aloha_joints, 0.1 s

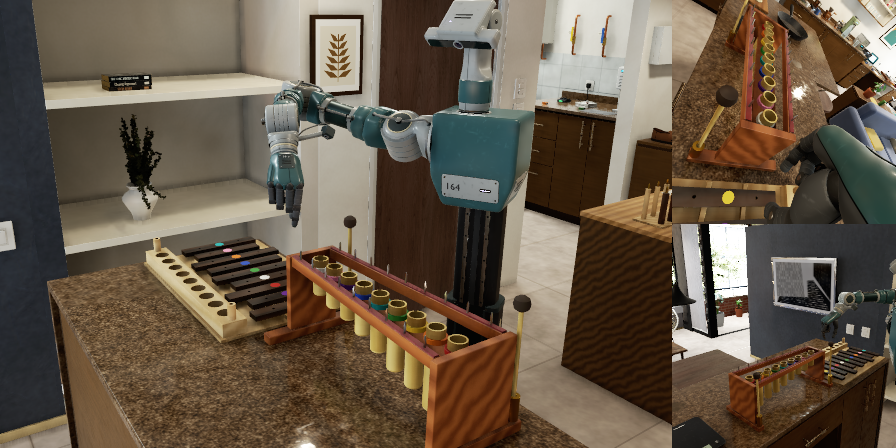R joints 48 104 -42 129 107 -53 -9, 381 -289 228, 0 0 -100, 80 60 0, 22, tips 15 21 124, 15 73 125, 6 43 74, -10 40 66, -21 39 60. Torso joints 875. Base. Camera 1519 431 663, -83 -45 -32, -48 88 1
[0.844, 1.818, -0.735, 2.260, 1.867, -0.927, -0.161, 0.23, 0.015, 0.021, 0.124, 0.015, 0.073, 0.125, 0.006, 0.043, 0.074, -0.010, 0.040, 0.066, -0.021, 0.039, 0.060, 0.875, 0.000, 0.000, 0.000]

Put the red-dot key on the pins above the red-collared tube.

[0.873, 1.893, -0.970, 2.179, 2.074, -0.846, -0.652, 0.23, 0.015, 0.021, 0.124, 0.015, 0.073, 0.125, 0.006, 0.043, 0.074, -0.010, 0.040, 0.066, -0.021, 0.039, 0.059, 0.875, 0.000, 0.000, 0.000]
